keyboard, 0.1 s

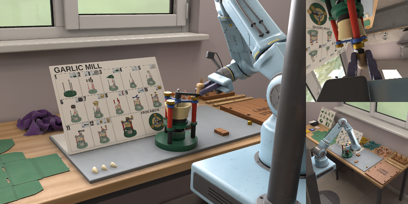R 163 292 1119, -86 38 -34, 38 2 -93, 19. Base. Camera 1252, 0 29 96, 100 -1 0

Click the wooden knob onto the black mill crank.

> z15
